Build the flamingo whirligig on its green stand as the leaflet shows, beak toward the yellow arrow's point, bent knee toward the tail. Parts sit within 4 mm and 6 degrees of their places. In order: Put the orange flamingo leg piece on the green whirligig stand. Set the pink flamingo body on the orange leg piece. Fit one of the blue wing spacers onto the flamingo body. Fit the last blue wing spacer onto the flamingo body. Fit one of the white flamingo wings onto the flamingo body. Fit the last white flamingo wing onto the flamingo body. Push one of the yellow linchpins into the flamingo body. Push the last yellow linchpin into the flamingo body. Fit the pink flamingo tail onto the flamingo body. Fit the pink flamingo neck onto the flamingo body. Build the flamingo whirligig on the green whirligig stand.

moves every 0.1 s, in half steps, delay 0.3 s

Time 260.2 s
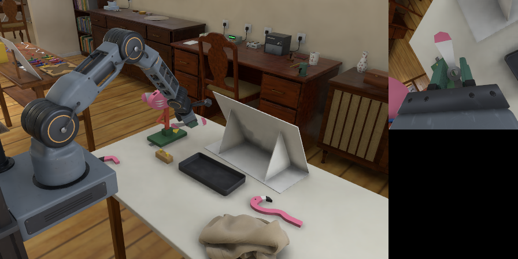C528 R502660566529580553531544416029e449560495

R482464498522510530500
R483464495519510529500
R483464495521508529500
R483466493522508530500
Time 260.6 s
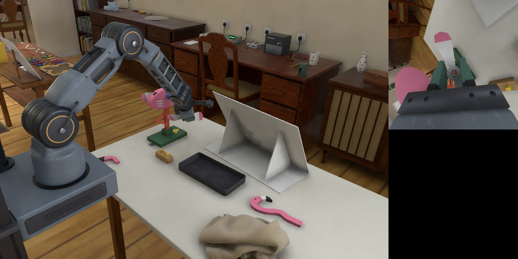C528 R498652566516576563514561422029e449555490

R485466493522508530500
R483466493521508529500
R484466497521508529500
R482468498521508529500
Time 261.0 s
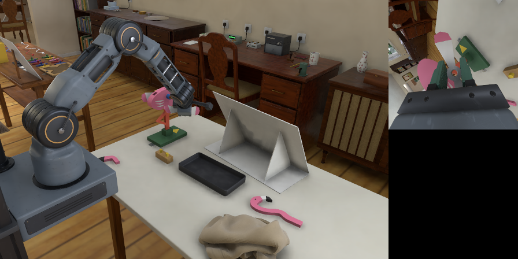C528 R495644564505568573495574433029e449551486

R482472502522508530500
R479476507521508529500
R481482511518508525500
R481488513514506521500
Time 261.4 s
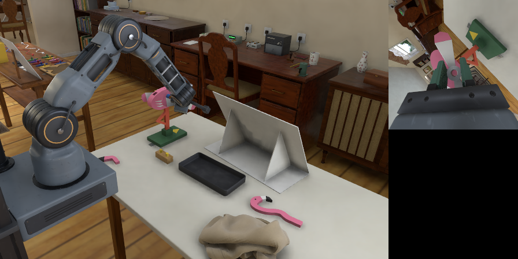C528 R491637564497556583476580445029e450549483

R486494509509504514500
R492498507505502509500
hold
hold
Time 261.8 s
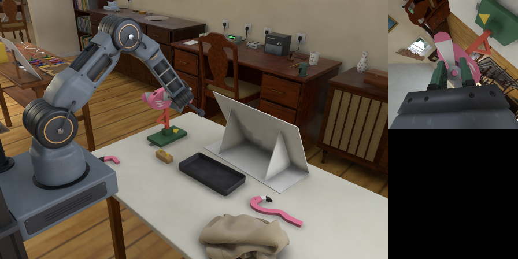C528 R487634566493544589459580457029e449549483

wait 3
R501500502
R504504505502500499500
R505506507
R505508507
R505506507499500498500
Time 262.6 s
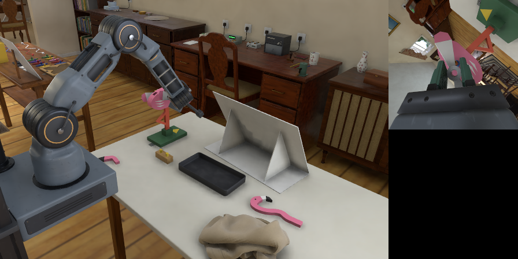C528 R487634567492543590457580458029e450549483

R507506508
R507506508
R505508507502500499500
R505508507
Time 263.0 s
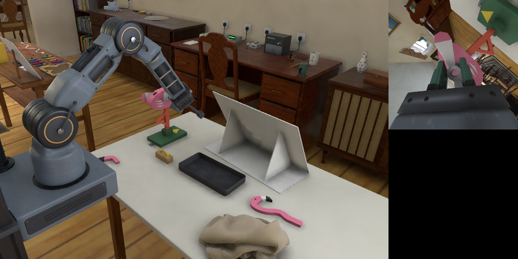C528 R488635568492542590458581459029e451551484

R505506509
R503504509
R498504507
R494502506
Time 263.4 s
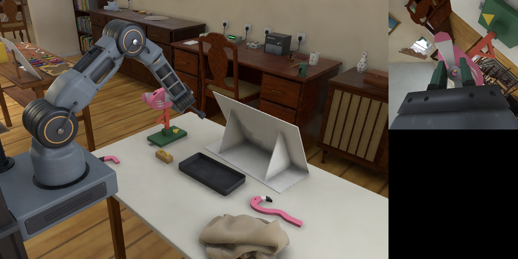C528 R489637570492542591458581459029e452553486

R492500507499498498500
R491498510501498497500
R493498509503500497500
R492500507503500497500
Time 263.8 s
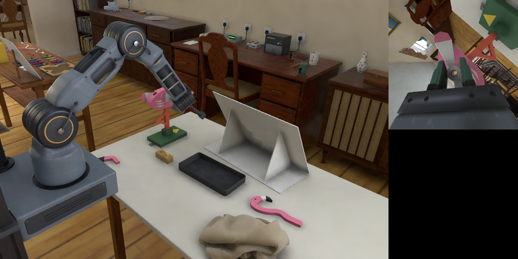C528 R489638571492542591458581459029e452554487

R492500507506500494500
R491498510511500490500
R491498510515500488500
R493498509514500486500
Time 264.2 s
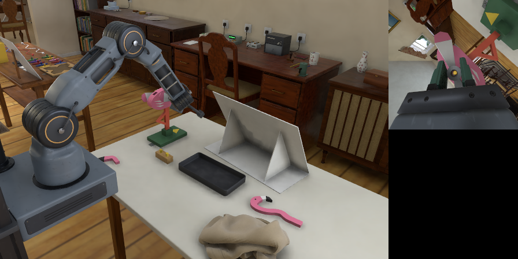C528 R487637573493541591460583460029e451554488

R495498508514500486500
R493498509514500486500
R491498510516500486500
R491498510515500484500
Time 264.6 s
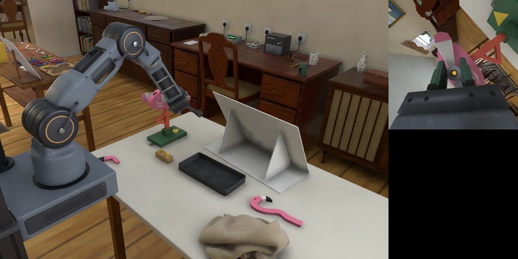C528 R485637575496533594468589468029e450555489

R493496509515500484500
R495496508514500486500
R492498507514500486500
R492500507511500490500
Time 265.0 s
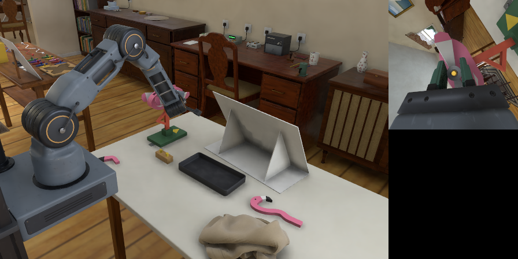C528 R484637577499523597478595477029e450557491

R490500508
R491500510503500497500
R492500507
hold
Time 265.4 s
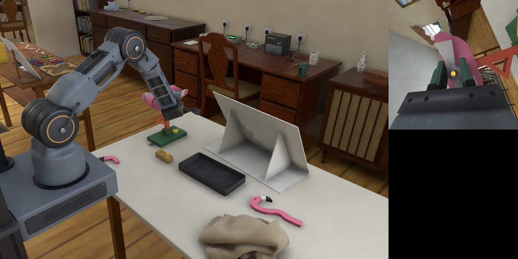C528 R482636579501514599487598487029e450560493

hold
R501502502
R499504504501498502500
R501504502
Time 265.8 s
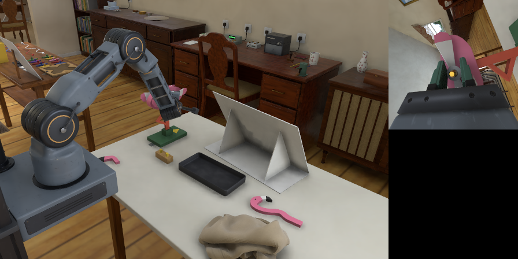C528 R481636580501512599489599488029e449560494

R502504499499500503518
R502504499
hold
hold
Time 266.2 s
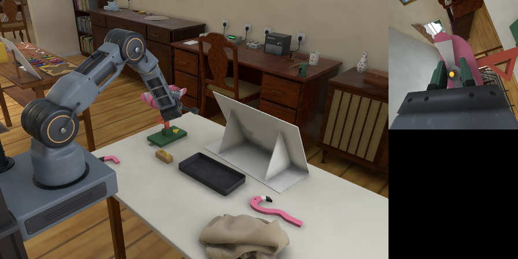C528 R481636580500512599488599488029e450561494

hold
hold
R502498499
hold
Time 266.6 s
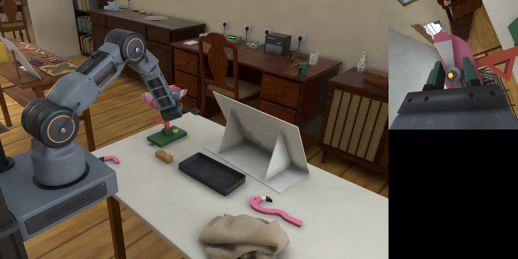C528 R481637580500512599487598488044e450561494

hold
hold
hold
hold
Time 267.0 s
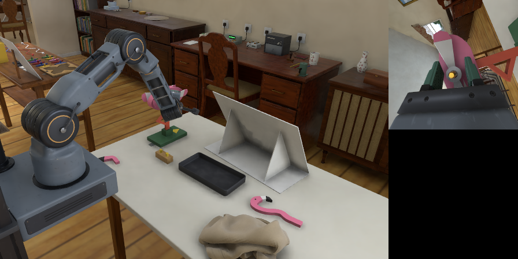C528 R481637580500512599487598488047e450561494

R507498483
R512498464499500498500
R516498443499496492500
R512500434497492486500
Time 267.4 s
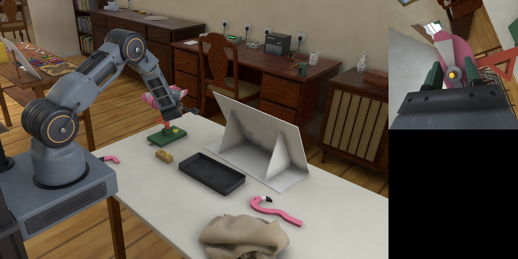C528 R481637580500512599487598488047e450561494

R505504443494488479500
R496512459492484473489
R491518469491482469500
R489520474491480469500
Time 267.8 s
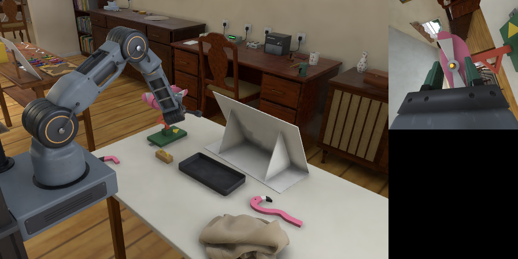C528 R484636570499514599493599486047e453558489

R489520474491480469500
R489522476491480469500
R489524476491480469500
R487524477490480467500
